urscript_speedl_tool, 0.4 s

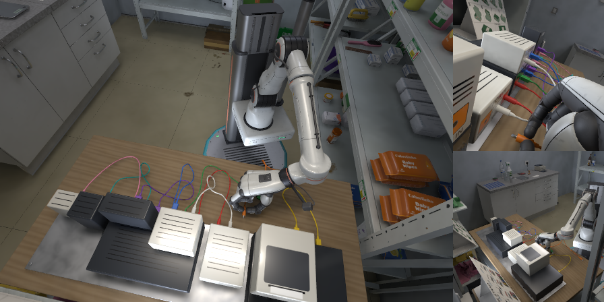R 103 776 277, -24 94 -25, -97 -20 15, 0, tips 25 52 155, 27 77 157, 9 65 88, -15 62 79, -32 60 72. Base. Camera 810, 5 82 57, 100 -5 0

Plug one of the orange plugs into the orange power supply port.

speedl(in_tool([0.031, 0.000, 0.010, -0.01, 0.03, 0.03]), a=5)
rq_move(255)
set_thumb([0.000, 0.000, 0.000])
set_index([0.000, 0.000, 0.000])
set_middle([0.000, 0.000, 0.000])
set_ring([0.000, 0.000, 0.000])
set_little([0.000, 0.000, 0.000])
set_base([0.000, 0.000, 0.000])
